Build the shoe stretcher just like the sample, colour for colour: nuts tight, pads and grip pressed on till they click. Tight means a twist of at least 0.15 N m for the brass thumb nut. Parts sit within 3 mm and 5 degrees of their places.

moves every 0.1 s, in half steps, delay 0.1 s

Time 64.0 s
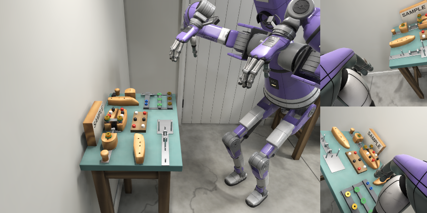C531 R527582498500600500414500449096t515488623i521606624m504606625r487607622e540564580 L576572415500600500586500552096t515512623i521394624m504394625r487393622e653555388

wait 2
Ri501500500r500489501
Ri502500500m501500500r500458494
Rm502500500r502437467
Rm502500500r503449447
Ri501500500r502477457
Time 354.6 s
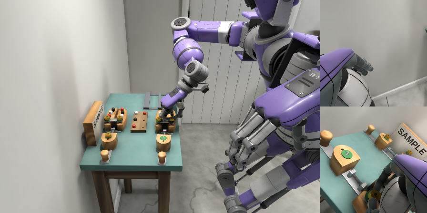C531 R510627435500600500401500485006t518532606i518560608m507545563r489543556e521558510 L542558317501600500598499518096t515512623i521394624m504394625r487393622e624554308

R502500499502592499500e466526408
R501500497502592499500e465492402
R501500497502592499500e471466399
R500500500502592499500e479456409
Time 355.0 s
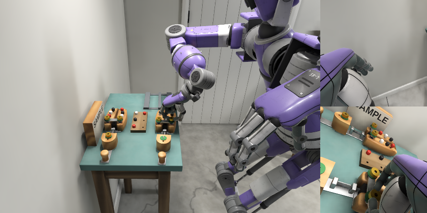C531 R510627435500600499413501550006t518532606i518560608m507545563r489543556e514558491 L542558317501600500598499518096t515512623i521394624m504394625r487393622e624554308

R500500500502592499500e486452421
R500500500502592499500e493460431
R502500499502586499500e497474451
R500498500502556499500
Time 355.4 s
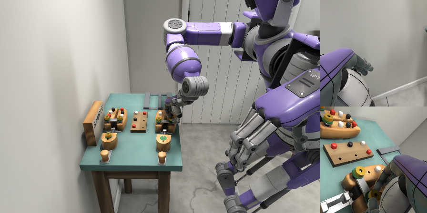C531 R511627434500600500462500593006t518532606i518560608m507545563r489543556e512551477 L542558317501600500598499518096t515512623i521394624m504394625r487393622e624554308

R500500500
hold
hold
hold
R500500500498498501500t500507497i502492496
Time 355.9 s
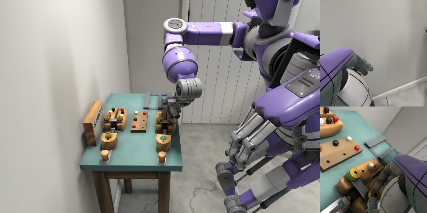C531 R511627434500600501471499596006t518532606i518560608m507545563r489543556e512551476 L542558317501600500598499518096t515512623i521394624m504394625r487393622e624554308

R500500500498494501500t500502499i501497499
R498500501499486498500t500499500i500501500
R498500501499476498500t500498500
R499500503500454500500t500498500i499501500
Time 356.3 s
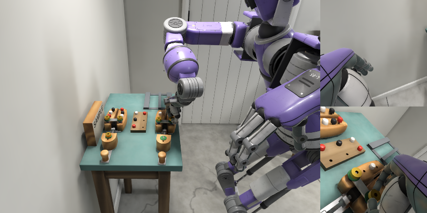C531 R511627434500600500461500592008t518531607i518562608m507545563r489543556e513550477 L542558317501600500598499518096t515512623i521394624m504394625r487393622e624554308

R499500503500430500500t500498500i500502500
R499500503500410500500t499496500i499504500e505462528
R499500503500396500500t499496499i500503499e507468558
R497500503498390501500e514478579
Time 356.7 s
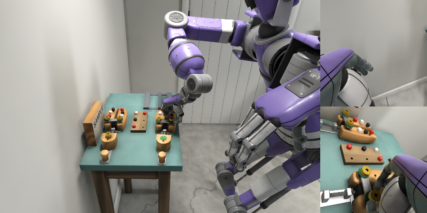C531 R510627435500600500414500552014t518526606i517566608m507545563r489543556e513544484 L542558317501600500598499518096t515512623i521394624m504394625r487393622e624554308

R496500502498390501500t500501500i500501500m500499504r500498504
R497500499500388500500m500498507r500499505
R499500498499392498500m500498507r500499505e538496612
R497500497499388498500i500501500m500500505r501499505e552534634 Le497502499
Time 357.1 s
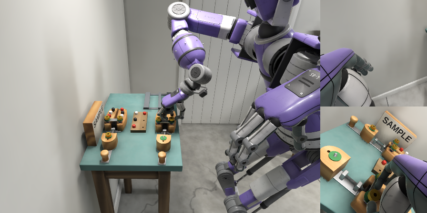C531 R510627435501600501404501474013t518527606i517566608m507543569r489542560e519539504 L542558317501600500598499518096t515512623i521394624m504394625r487393622e624554308

R496500500497390499500t499500500m499501504r501499504e554528612
R496500500497392499500r500499504
R498498496497400499500m500500502
R496496495496436500500
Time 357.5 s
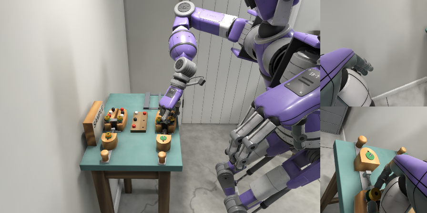C531 R510628434500600502451502413013t517527606i517567608m506544573r490541565e526536516 L542558317501600500598499518096t515512623i521394624m504394625r487393622e624554308

R495496498496474500500m500500501
hold
hold
R500500500500502500500t500502500i500498500e502512510
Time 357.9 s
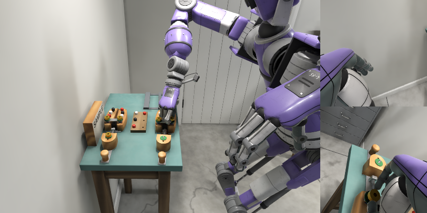C531 R509627434500600500461500408013t517527606i517567608m506544574r490541565e526532514 L542558317501600500598499518096t515512623i521394624m504394625r487393622e624554308

R501500502t500505500i500495500e504516516
R501500502500502500500
R500500500500504500500i500495500
R500500500500508500500t500497500e504522516
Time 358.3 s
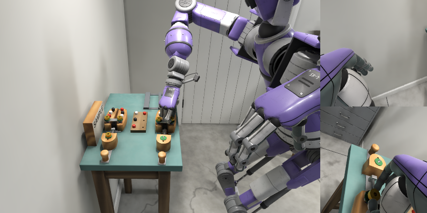C531 R509627434500600500460500408007t517531607i518563608m506544574r490541565e526534516 L542558317501600500598499518096t515512623i521394624m504394625r487393622e624554308

R502502499500516500500t501501498i501496498m500500499e507538527
R502502499500536500500t501506496i501493496m500500497r500500497e510574535 Le497500499
R503502501502558499500t501510495i502490494e509590533
R501500502500584500500i502492496m500500497
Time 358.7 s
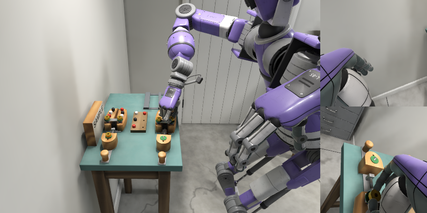C531 R510628434501600501438501421006t517531605i518561607m506544571r490541563e528548522 L542558317501600500598499518096t515512623i521394624m504394625r487393622e624554308

R501500502501604502500t502510497i502490496m500500497r500500497
R500498500501614502500m500500497e455546428
R500500500499612503500m500500497r500500497
R501500497501614502500i501490495m500500497r500501497e452536392
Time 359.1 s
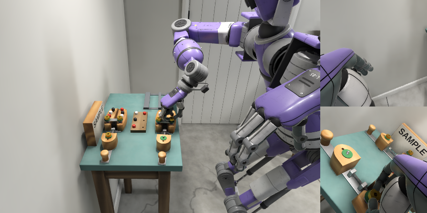C531 R510627435501600500401501489005t518532606i519560607m506544568r490541560e521560510 L542558317501600500598499518096t515512623i521394624m504394625r487393622e624555308

R501500497502614499500e456506384
R501500497503614501500t501510495m500500497r500501497e461472382
R499500498503612501500e473454390
R499500498503612501500e483444407
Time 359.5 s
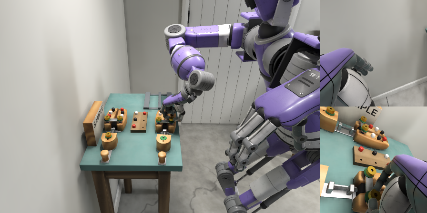C531 R510628435501600499425501566005t517532606i518560607m506544564r490542557e514557487 L542558317501600500598499518096t515512623i521394624m504394625r487393622e624554308

R500498500503614501500m500501498r500501499e492446419
R497498499503614501500e497478447
R497500499502614499500e499496472
R500500500499616498500e500500489
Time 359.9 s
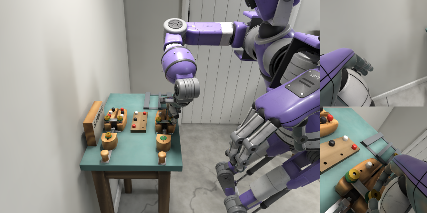C531 R511628434500600500498500600006t517532606i518560607m506545563r490543556e512551475 L542558317501600500598499518096t515512623i521394624m504394625r487393622e624555308

R499498498500608500500
R499498498500568500500
R500498500500524500500
hold
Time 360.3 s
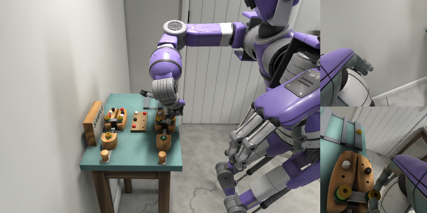C531 R511627434500600500547500588006t517532606i518561608m506545563r490543556e512553476 L542558317501600500598499518096t515512623i521394624m504394625r487393622e624555308

hold
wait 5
R501498502500498500500t501505498i501495498
R501498502500494500500t501500500i500499500
R501498502500486500500t500499500i500501500
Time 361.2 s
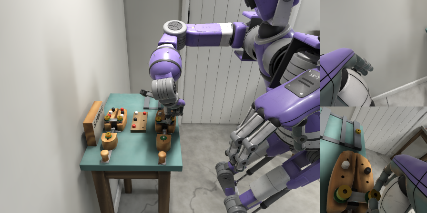C531 R511627434500600500546500589006t518532607i518561608m506545563r490543556e512552476 L542558317501600500598499518096t515512623i521394624m504394625r487393622e624555308

R501500502500476500500t500498500i500501500
R501500502500454500500t500498499i500502499
R501500502500430500500t499497499i499503499
R501500502500410500500t499496500i500503499
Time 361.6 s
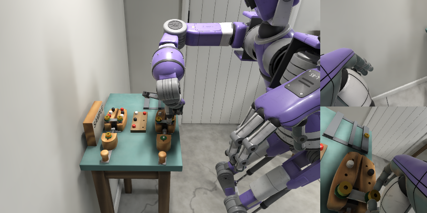C531 R511627435500600500521500598010t518529607i518563608m506545563r490543556e512550475 L542558317501600500598499518096t515512623i521394624m504394625r487393622e624555308

R501500502500398500500t499497500i500502500e502466504
R500500504500394500500t500499500i500502500m500499503r500499502
R497500503500394500500t500501500m500499507r500499505
R497500503500390500500m500498507r500499506e505470543
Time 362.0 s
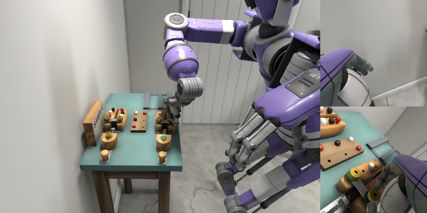C531 R511627435500600500449500586014t517526606i518566607m506544564r490542557e513543477 L542558317501600500598499518096t515512623i521394624m504394625r487393622e624555308

R496498502500390500500m500500506r500499506e508480562 Le497502499
R496498502498394501500m500500505r500499505 Le503496501
R496500500498394501500
R497500499500390500500r500499502e527476595
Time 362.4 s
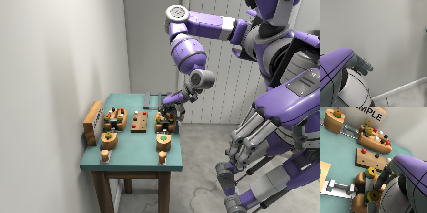C531 R510627436500600500403500522013t517527607i518567607m506543572r490541564e516537491 L542558317501600500598499518096t515512623i521394624m504394625r487393622e624554308

R497500499499392498500m500500501e539514623
R497500499497390499500e549532633
R496500500497392499500e555538620
R496500500497394499500e544512573
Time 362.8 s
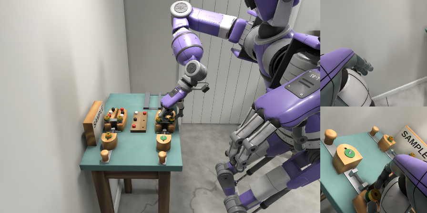C531 R510627435500600501416501445013t517527607i518567607m506543574r490540566e525541515 L542558317501600500598499517096t515512623i521394624m504394625r487393622e624554308

R497500497497400499500
R494496496496436502500
hold
hold
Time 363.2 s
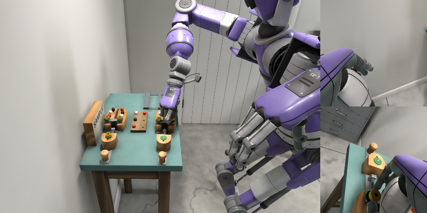C531 R510627434499600501461500408013t517527607i518567607m506543574r490540566e527534516 L542558317501600500598499518096t515512623i521394624m504394625r487393622e624554308

R496500502499500498500
hold
hold
hold
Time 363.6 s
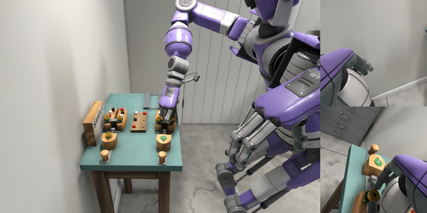C531 R509627435500600500461500408013t517527607i518567607m506543574r490540566e526533516 L542558317501600500598499518096t515512623i521394624m504394625r487393622e624554308

hold
R500502500
hold
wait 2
R500500500500502500500t500505500i500496500
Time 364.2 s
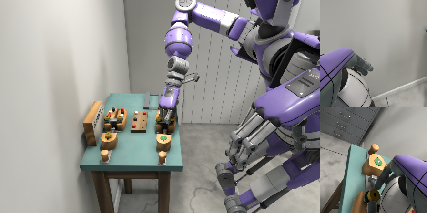C531 R509627435500600500461500408013t517527607i518567607m506543574r490540566e526534516 L542558317501600500598499518096t515512623i521394624m504394625r487393622e624554308

R503502501i500495500e503516512
R503502501500502500500e504518514
R500500500500504500500t500498500i500495500e504514514
R500500500500508500500t500499499i500498499e504520516
